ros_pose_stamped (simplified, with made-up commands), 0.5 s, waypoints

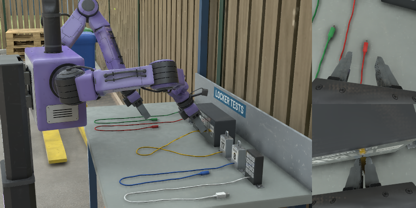R 620 -82 937, 52 -7 -85, -13 -99 -1, 11. L 455 148 950, 54 -5 -84, -9 -100 0, 52. Base. Camera -169 -1589 1506, 35 90 -27, 93 -36 0
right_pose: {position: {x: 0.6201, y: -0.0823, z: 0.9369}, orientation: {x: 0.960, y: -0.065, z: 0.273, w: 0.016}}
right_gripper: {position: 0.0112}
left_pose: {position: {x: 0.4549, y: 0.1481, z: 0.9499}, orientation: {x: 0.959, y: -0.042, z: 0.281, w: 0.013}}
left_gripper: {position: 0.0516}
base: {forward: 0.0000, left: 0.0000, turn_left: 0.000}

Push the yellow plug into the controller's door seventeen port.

right_pose: {position: {x: 0.6346, y: -0.0837, z: 0.9369}, orientation: {x: 0.957, y: -0.064, z: 0.282, w: 0.016}}
right_gripper: {position: 0.0000}
left_pose: {position: {x: 0.4549, y: 0.1481, z: 0.9499}, orientation: {x: 0.959, y: -0.042, z: 0.280, w: 0.012}}
base: {forward: -0.0001, left: 0.0000, turn_left: 0.000}
